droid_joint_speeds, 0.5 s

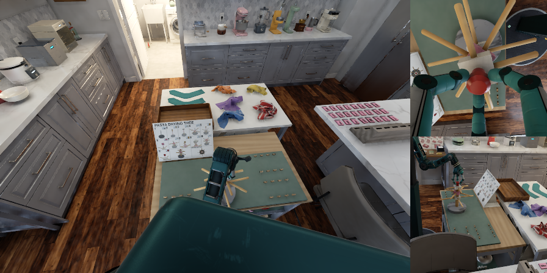R joints 93 17 104 -8 -82 -169, 42 -444 307, 0 0 -100, 28 96 0, 33, tips 0 -25 152, 21 12 153, -22 13 153. Torso joints 842. Base. Head -75 50. Camera 50 -75 1003, 16 -62 -77, -97 -25 0

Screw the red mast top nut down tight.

[-0.18, 0.13, -0.20, -0.79, -0.37, 1.18, 0.90, 0.000, 0.015, -0.011, -0.023, -0.013, -0.016, 0.025, -0.015, -0.018, 0.000, 0.000, 0.000, 0.000, 0.00, 0.00]
